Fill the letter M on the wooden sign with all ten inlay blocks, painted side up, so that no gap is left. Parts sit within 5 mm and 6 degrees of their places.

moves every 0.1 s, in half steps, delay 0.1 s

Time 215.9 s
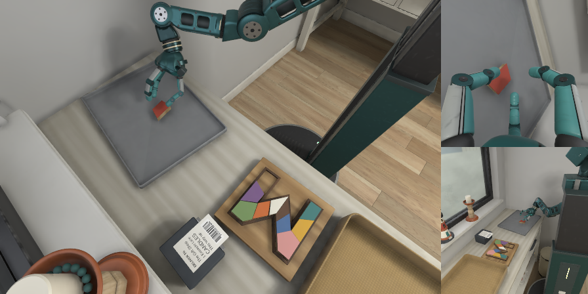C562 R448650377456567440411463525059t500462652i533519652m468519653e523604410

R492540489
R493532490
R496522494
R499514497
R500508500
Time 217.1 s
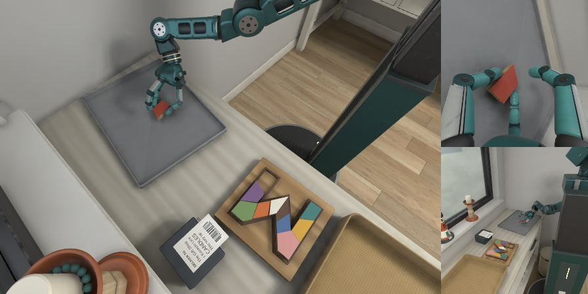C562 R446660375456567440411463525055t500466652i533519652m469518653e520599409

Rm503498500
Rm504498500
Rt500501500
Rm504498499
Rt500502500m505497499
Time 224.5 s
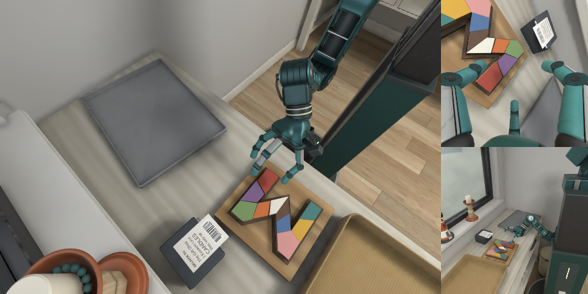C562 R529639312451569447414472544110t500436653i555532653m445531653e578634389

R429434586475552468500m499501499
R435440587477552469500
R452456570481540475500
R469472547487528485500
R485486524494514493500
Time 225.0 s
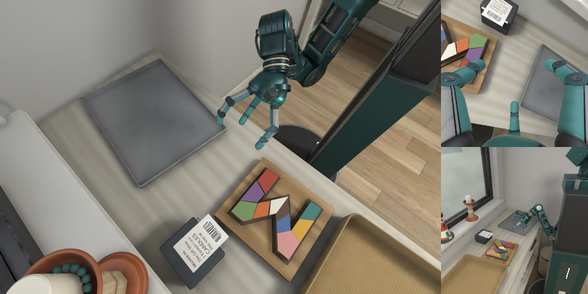C562 R513624332449572453436505577114t500435653i556533653m444533652e569633392

hold
hold
hold
hold
hold
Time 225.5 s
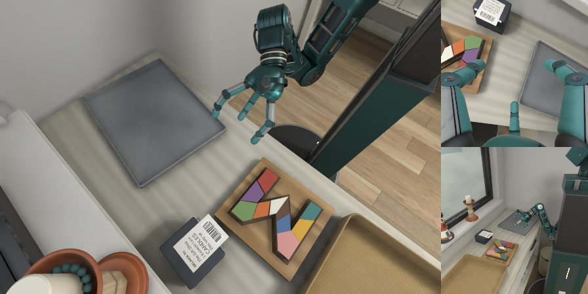C562 R512623334449573454439507579114t500435653i556533653m444533652e568633393

hold
hold
hold
hold
hold
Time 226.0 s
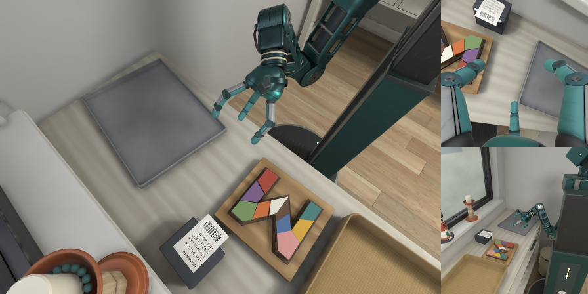C562 R512623334449573454439507579114t500435653i556533653m444533652e568633393

done
